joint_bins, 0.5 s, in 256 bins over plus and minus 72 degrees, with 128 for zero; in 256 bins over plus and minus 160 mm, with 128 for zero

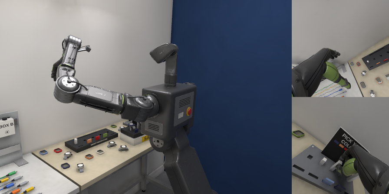R joints 76 72 -99 85 -132 17 -134, 579 -454 81, 31 1 -95, 95 2 31, 2, tips 15 34 124, 16 58 125, 6 44 66, -10 40 58, -22 40 53. L joints 117 53 -73 91 84 -98 37, 498 288 462, 0 0 -100, -100 0 0, 96, tips 15 12 123, 21 -106 124, 4 -106 125, -13 -107 122, -28 -104 102. Torso joints 474. Base. Camera -532 947 657, 58 -78 -23, -80 -60 3

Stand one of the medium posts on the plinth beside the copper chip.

140 131 132 142 135 147 124 0 128 128 128 128 128 128 128 128 127 128 129 127 128 129 127 128 128 128 128 128 128 128 255 128 128 128 128 128 128 128 128 128 128 128 128 128 128 128 128 128 128 128
